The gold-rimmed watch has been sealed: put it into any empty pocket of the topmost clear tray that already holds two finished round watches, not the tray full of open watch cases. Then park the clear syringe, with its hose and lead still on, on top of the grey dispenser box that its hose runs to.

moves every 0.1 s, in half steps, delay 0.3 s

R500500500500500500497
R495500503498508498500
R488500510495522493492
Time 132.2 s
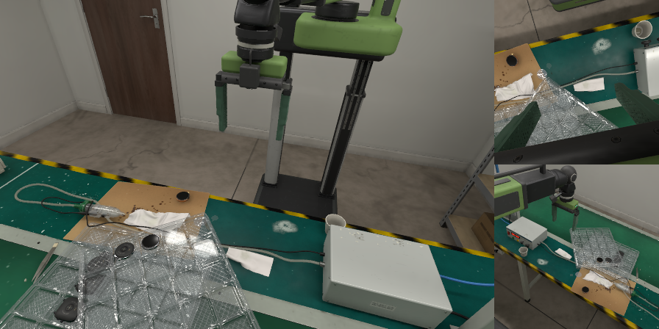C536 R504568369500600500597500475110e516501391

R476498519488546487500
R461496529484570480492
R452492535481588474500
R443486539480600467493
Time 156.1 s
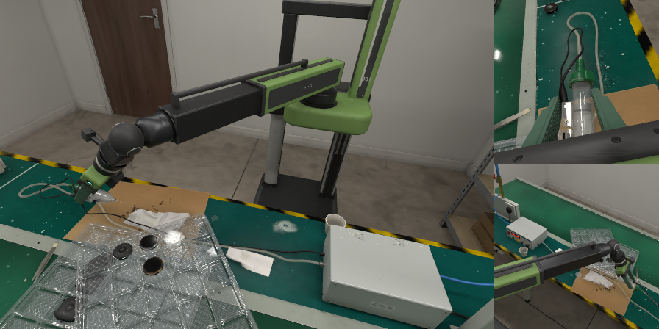C536 R393627381436576513520500598044e454577390

R500498498
R512490492501500506500
R526478485503498513500
R553460472505498524500
R576446460508496530500
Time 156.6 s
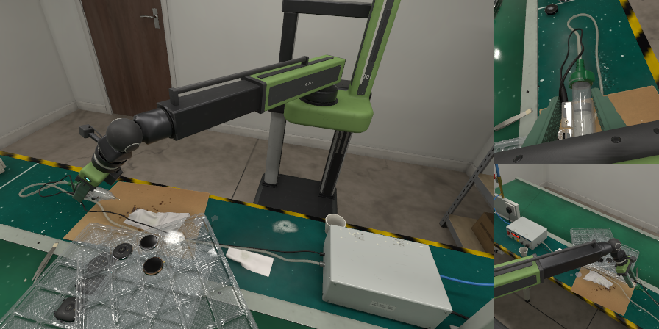C536 R393626381437576513520500598044e454575390

R596440448507496534500
R608440443506494532500
R615448438505494527500
R622456435503492523500
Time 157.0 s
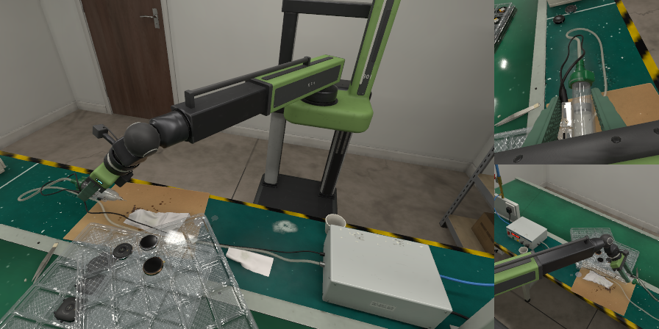C536 R401620377428568514519500598044e464575387

R624466434503492517500
R628474434501492513500
R629480437502494511500
R633484440500494508500
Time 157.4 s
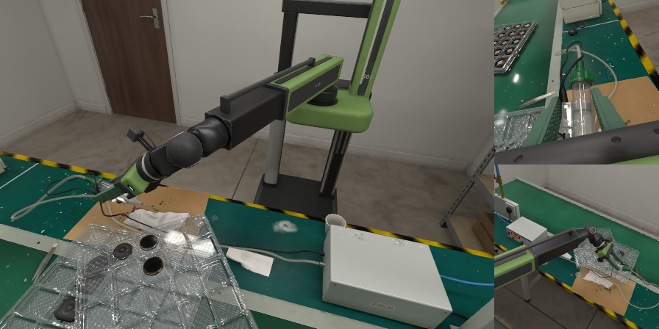C536 R419612367418556513515500599044e485575381

R634488444501492506500
R635492448501492504500
R638494453502492502500
R639496457500492502500
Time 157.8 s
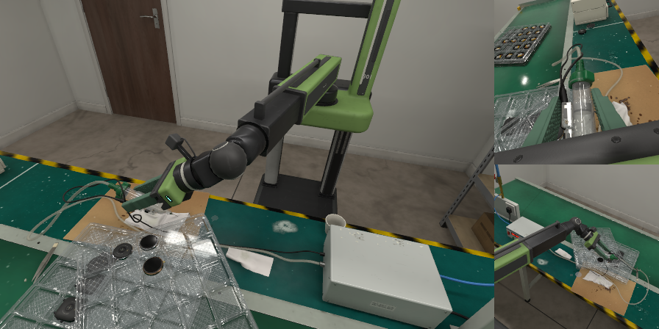C536 R439609358415551510512500599044e505575374

R643500462500492500500
R641502468500492500500
R644504473500492498500
R643504478500492498500
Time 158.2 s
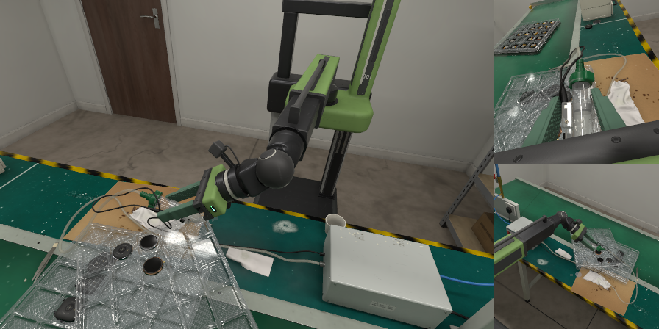C536 R461608350414550506507500600044e525575370

R646506485501492496500
R647508491501490496500
R647510500499490494500
R646512506499490494500
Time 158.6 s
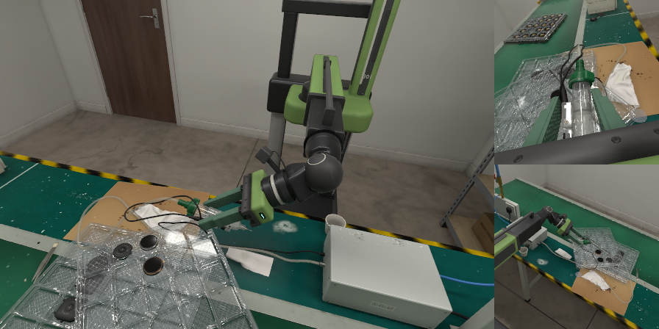C536 R483608346414550502503500600044e544575369

R645514507499490494500
R646514506501492494500
R647514502502492492500
R645514499502492492500
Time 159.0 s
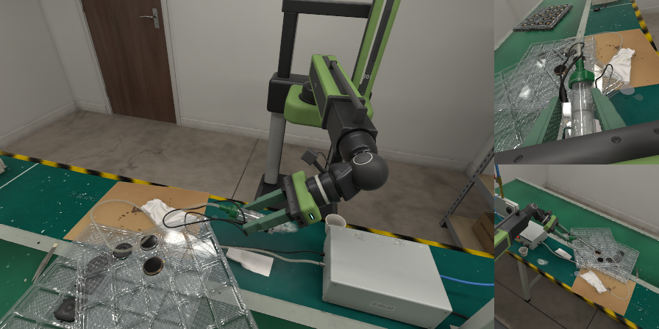C536 R506610346415552497497501600044e563575372

R635514497501490494500
R619512496501492494500
R593510495501494496500
R566508495501496496500
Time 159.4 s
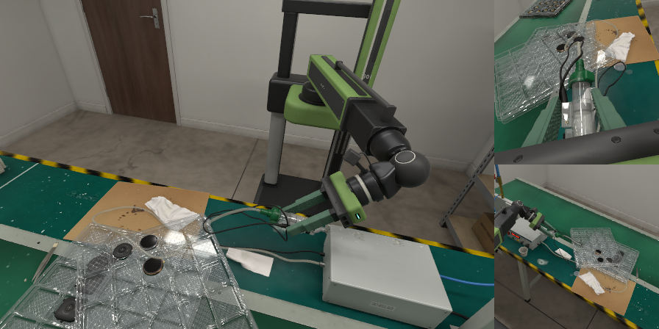C536 R529611346417555494492500600044e581575375

R537506497
hold
hold
R502500500
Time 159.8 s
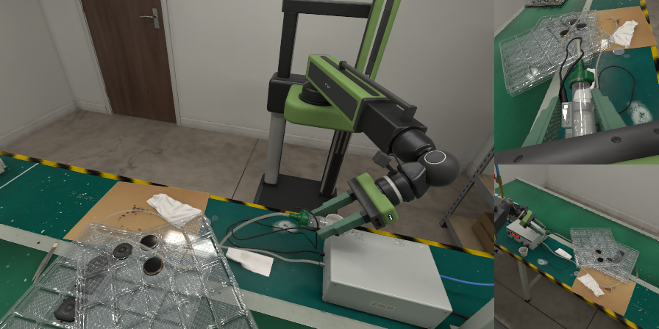C536 R543613346418557491489500599044e594575377

hold
hold
hold
R516502493
R534504484500500498500
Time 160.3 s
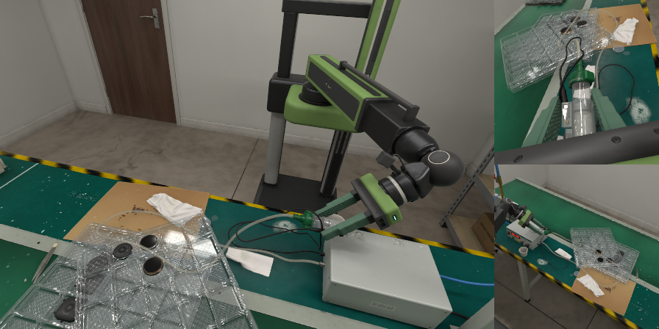C536 R545613346419557491488500599044e596575377

R565506471501500496500
R590510459499500494500
R610514451500500492500
R619518449500500490500
R612528450501500484500
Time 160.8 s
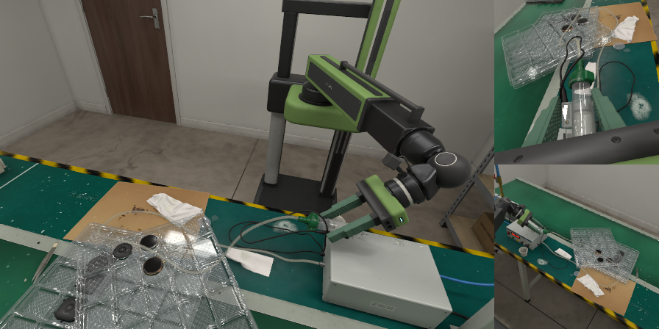C536 R549613344419558491489500599044e599575375

R599536457502500480500
R565540471502500478500
R536538483502500478500
R513528495501498484500
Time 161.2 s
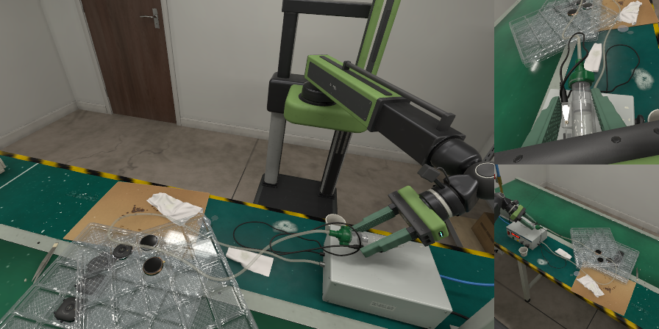C536 R566616336422561491489500599044e612575367

R504518499502498488500
R502510500
R500506500501500496524
hold
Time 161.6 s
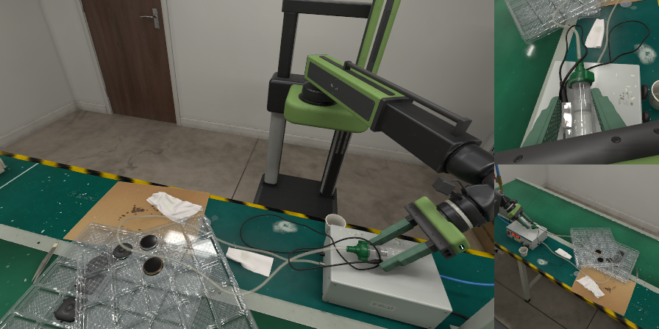C536 R574621332429570492489500599044e615575362

hold
R500500500
hold
hold
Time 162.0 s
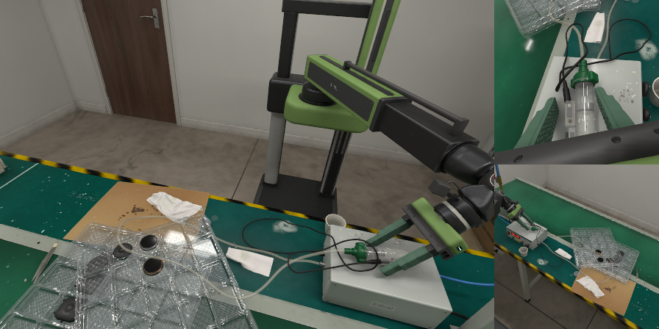C536 R574623333431572492488500599062e614575362

hold
hold
hold
R500498500
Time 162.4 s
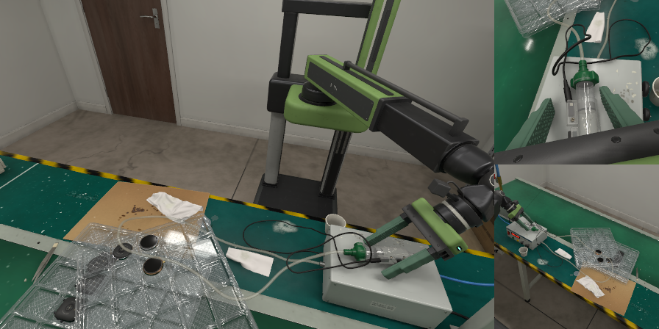C536 R574623333431572492488500599068e614575362

R500490500e500492500
R500476500e500478500
R500458500e500460500
R500442500e504448501
R500426500e508440500
R500424500e506438499
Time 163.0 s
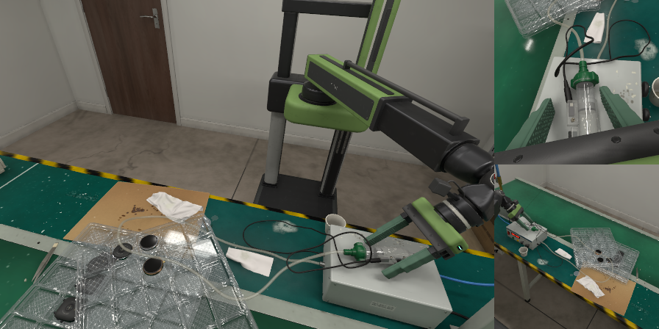C536 R574622333431572492488500599068e614574362

R500424500e506438499
R500428500e502438498
R500430500e502438500
R500430500e502438500
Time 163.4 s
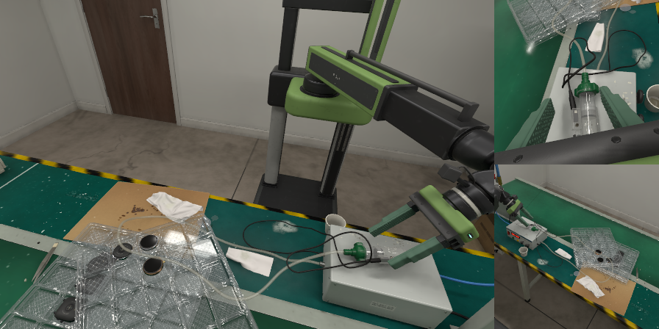C536 R574612333430571492488500599068e615565362

R500434498e498438500
R500446498e494440499
R500464500
hold
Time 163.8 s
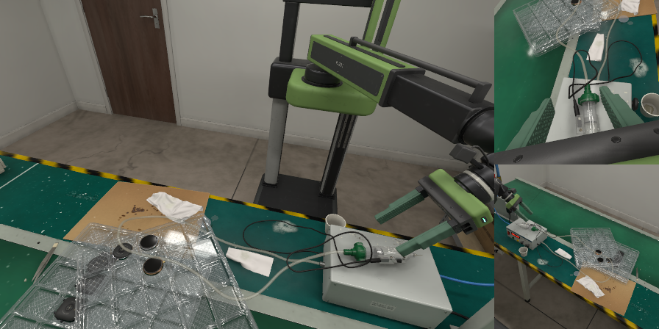C536 R574602333430571492488500599068e615555362

hold
hold
hold
hold
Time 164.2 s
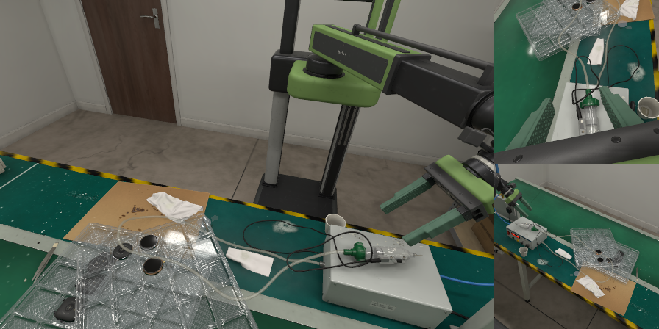C536 R574595333431572492488500599068e614547362

hold
hold
hold
hold
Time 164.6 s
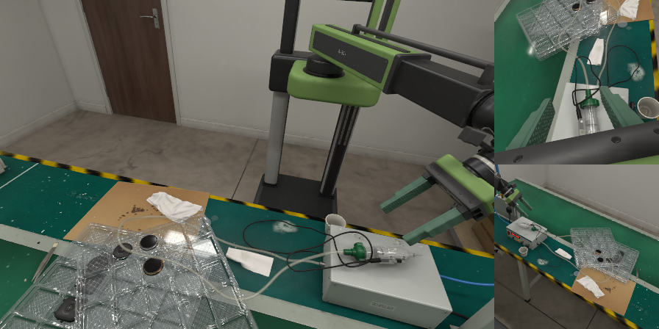C536 R574595333431572492488500599068e614547362

hold
hold
R480498500500500500500
R457496501500500502497
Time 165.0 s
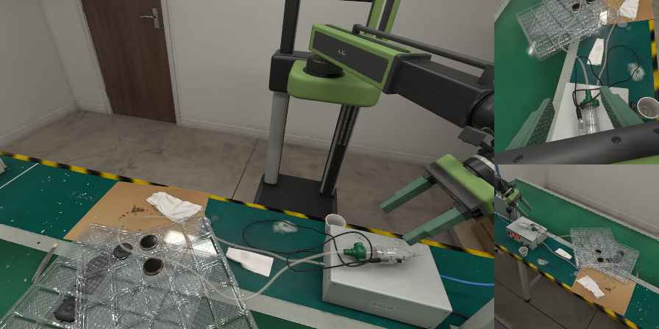C536 R574595333431572492488500599068e614547362

R422494504
R394492509499500504500
R372490515497500505500
R359490520497500505497
R356490525499500506500
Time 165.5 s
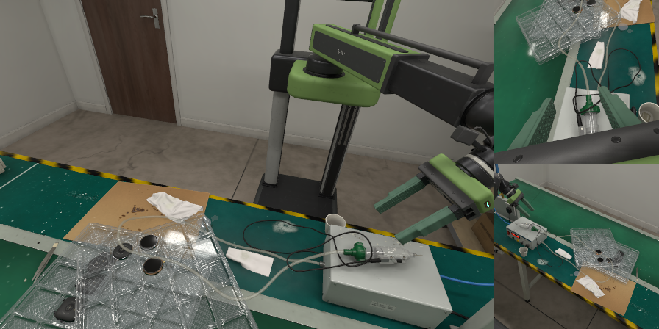C536 R569595333430571492488500599065e610547363

R355490529498500508500
R354488533
R355488538498500508495
R356488544498500508500
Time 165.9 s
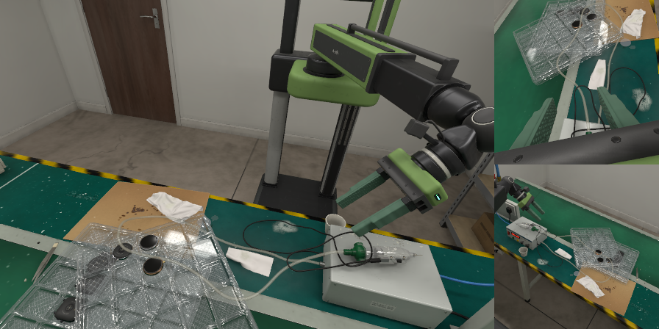C536 R549594335429570491489501599062e593547366

R359488549
R360488555498500508500
R363486560500500508496
R364486564500500508500
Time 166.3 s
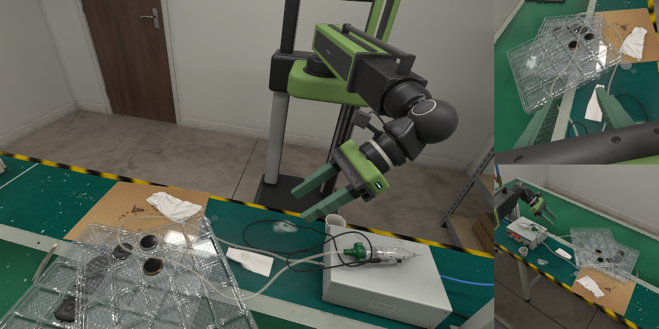C536 R526592341427567491488501599057e576547372

R368486567500500508500
R371486571
R372486576500498508497
R375486582500498508500
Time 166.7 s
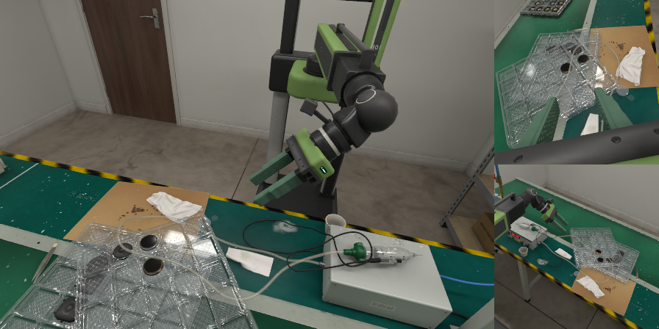C536 R505591349424565490488501599053e559547381

R378486587500498508500
R383484592500500508500
R387484595498500508500
R390484600498500508500
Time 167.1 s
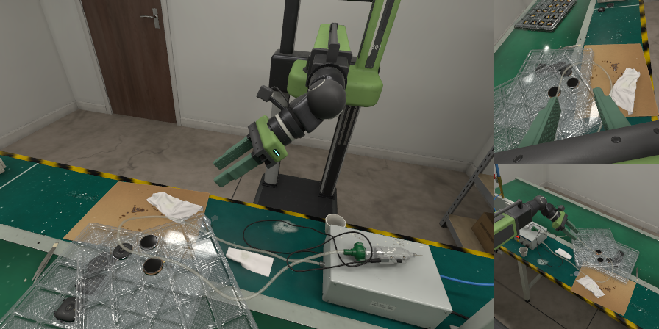C536 R485589361422562490488501599050e544547392

R395484603498498508500
R406484599500498508500
R418484591
R437488569501500506500
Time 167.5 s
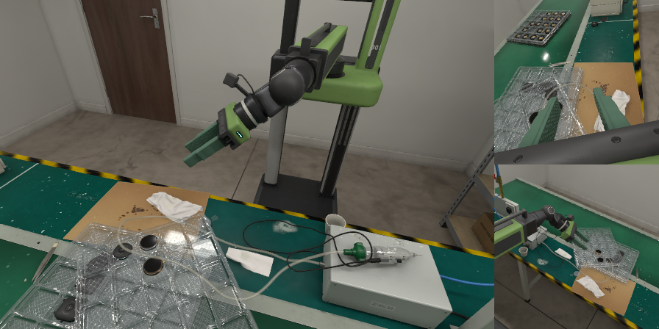C536 R466587375420559489487501599050e530547405

R453490548
R470494525
hold
hold
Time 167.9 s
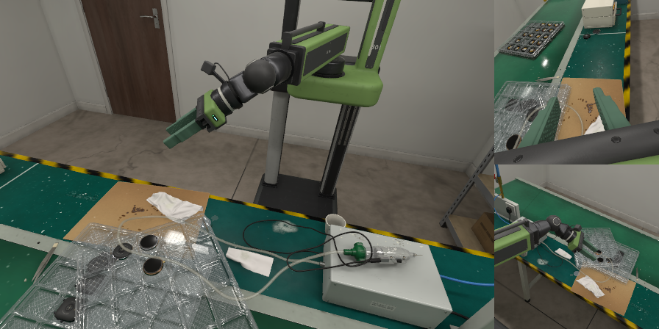C536 R453585390418556488486500599050e521547419

hold
hold
R500500500
R500506500
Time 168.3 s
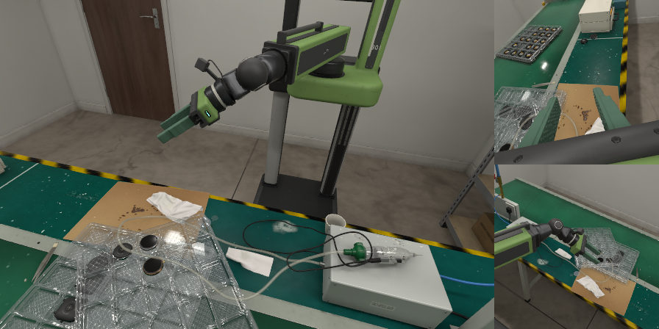C536 R449584393417555489486500599050e518547421

R500516500e500514498
R500528500e500528498
R500544500e500542498
R500558500e498554498
R500570500e496560497
R500574500e496562497
